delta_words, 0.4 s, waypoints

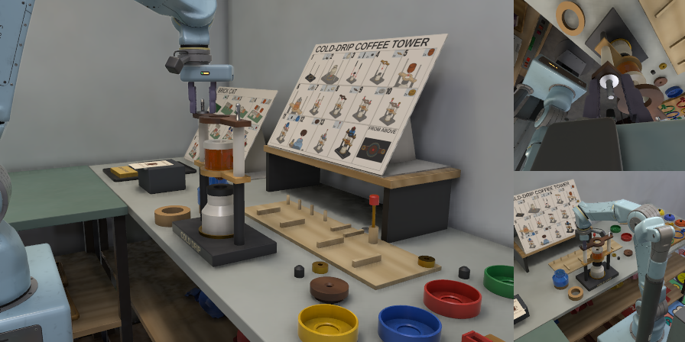R -127 74 964, 0 100 0, 100 0 -8, 29. Camera 1146, 0 21 98, 100 0 0

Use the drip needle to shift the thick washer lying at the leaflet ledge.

R right 1 up 35
